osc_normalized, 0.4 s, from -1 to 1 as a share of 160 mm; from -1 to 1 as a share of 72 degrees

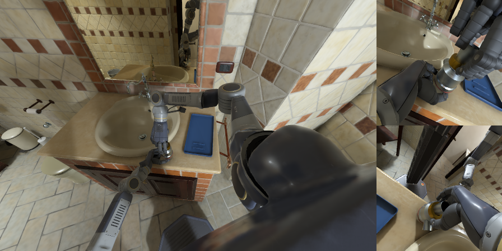R 455 -150 124, 0 1 -100, -80 61 0, 56, tips 15 11 125, 24 82 126, 6 82 126, -10 40 66, -21 39 60. L 458 -138 27, -11 -86 -50, -99 13 0, 33, tips 15 -14 124, 16 -79 125, 6 -45 63, -10 -42 56, -22 -41 51. Base. Head -35 48. Camera 100 -46 670, 55 -38 -75, -57 -82 0

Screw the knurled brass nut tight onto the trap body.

[0.002, 0.001, 0.008, 0.004, 0.002, 0.685, -0.16, 0.000, 0.000, 0.000, 0.000, 0.000, 0.000, 0.000, 0.000, 0.000, 0.000, 0.000, 0.000, 0.000, 0.000, 0.000, 0.000, 0.002, 0.000, 0.000, 0.000, 0.000, 0.64, 0.000, 0.000, 0.000, 0.000, 0.000, 0.000, 0.000, 0.000, 0.000, 0.000, 0.000, 0.000, 0.000, 0.000, 0.000, 0.000, 0.000, 0.000, 0.000, 0.000]
